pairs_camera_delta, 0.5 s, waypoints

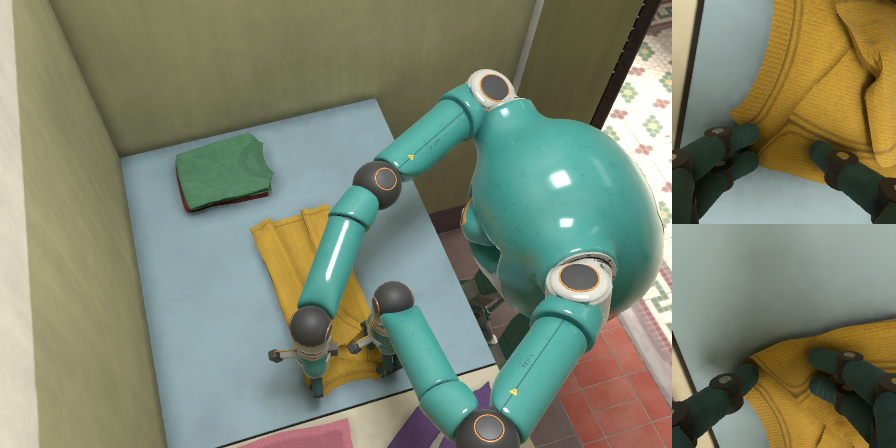R -42 305 1379, 1 54 84, -14 -83 54, 36, tips 0 -28 145, 12 26 146, -12 26 147. L 86 270 1400, -6 57 82, -49 -73 47, 36, tips 0 27 145, 12 -26 147, -12 -26 147. Base. Camera 1340, -2 -55 -84

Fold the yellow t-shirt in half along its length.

R: position x=-1 y=-1 z=+4 rotation rx=-0.1 ry=+0.0 rz=-0.1 grip=-12 thumb thumb_x=+0 thumb_y=+8 thumb_z=+0 index index_x=+0 index_y=-5 index_z=+1 middle middle_x=+0 middle_y=-7 middle_z=+0 | L: position x=-2 y=-2 z=+3 rotation rx=-0.3 ry=-0.7 rz=+0.2 grip=-14 thumb thumb_x=+0 thumb_y=-8 thumb_z=+1 index index_x=+0 index_y=+7 index_z=+0 middle middle_x=+0 middle_y=+7 middle_z=+0 | base forward=+0 left=+0 turn_left=+0.0
